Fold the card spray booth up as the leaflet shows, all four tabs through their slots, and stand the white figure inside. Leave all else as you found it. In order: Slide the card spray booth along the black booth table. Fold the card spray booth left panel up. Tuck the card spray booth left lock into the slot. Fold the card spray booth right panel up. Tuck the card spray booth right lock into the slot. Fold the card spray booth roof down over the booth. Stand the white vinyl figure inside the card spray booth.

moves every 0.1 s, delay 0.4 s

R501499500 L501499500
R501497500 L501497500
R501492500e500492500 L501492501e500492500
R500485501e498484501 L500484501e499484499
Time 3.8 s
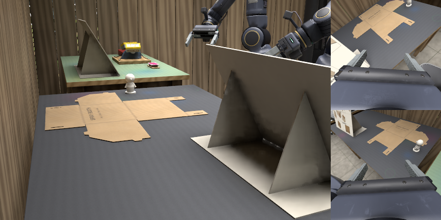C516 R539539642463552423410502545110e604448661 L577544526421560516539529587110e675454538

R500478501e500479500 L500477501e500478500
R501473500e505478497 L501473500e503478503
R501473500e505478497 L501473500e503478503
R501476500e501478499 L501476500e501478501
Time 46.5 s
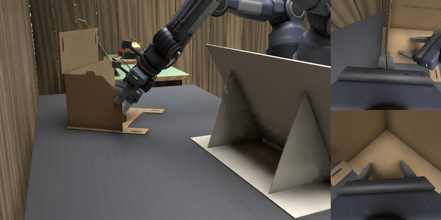C516 R454586520446575461442500581079e543494564 L465566493436575516525501597002e551462467

R511489501500499499460
R518481498499495501460
R525478495496490502500
R531486489494486503460
R531494486493483505460
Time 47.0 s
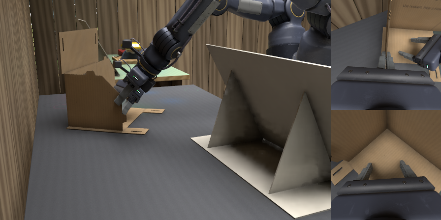C516 R454586520446575461442500581080e543493564 L465566493436575516525501597002e551462467

R533498484493482505460
R532498486492482505500
R533499485492482505500
R532499486492482505500
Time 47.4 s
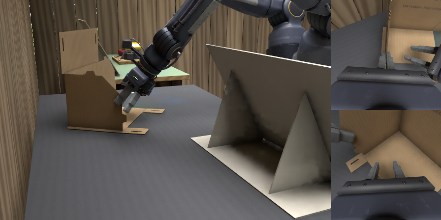C516 R466579516451571450430502571040e541483578 L465566493436575516525501597002e551462467

R533499484492482505500
R532500483492483505500
R526504474493485504500
R520508465495488503500
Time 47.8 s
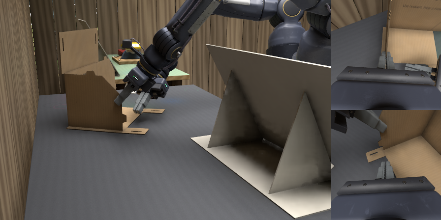C516 R479579510461561431414502551000e536493600 L465566493436575516525501597002e551462467

R512509465497493502500
R503507475
R500504487
R500501495
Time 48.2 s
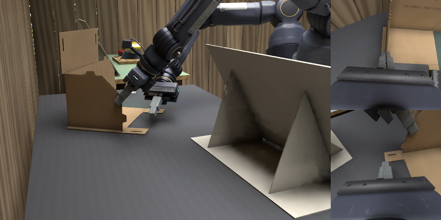C516 R490579503473552419405501532000e536505607 L465566493436575516525501597002e551462467

hold
hold
hold
R499504501
